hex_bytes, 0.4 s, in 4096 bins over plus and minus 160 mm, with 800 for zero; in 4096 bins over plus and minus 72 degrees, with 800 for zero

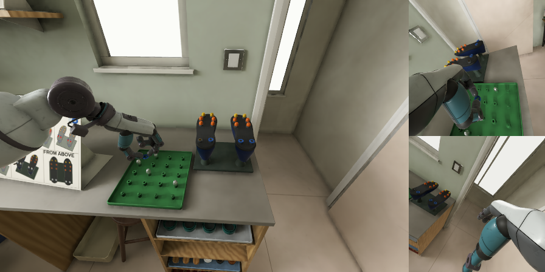R 449 45 202, 0 100 0, 5 0 100, 119, tips 21 -14 152, 30 130 154, 6 130 155. L -194 365 390, 0 100 0, -86 0 -50, 3, tips 24 -39 134, 27 -71 136, 9 -55 81. Base. Head 3 36. Camera 514, 0 59 81, 100 0 0

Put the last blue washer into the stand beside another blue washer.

8008008008008008000008008008008008008008008008008574355507FF7FD791FFF800800800800800800800800800800800800800800
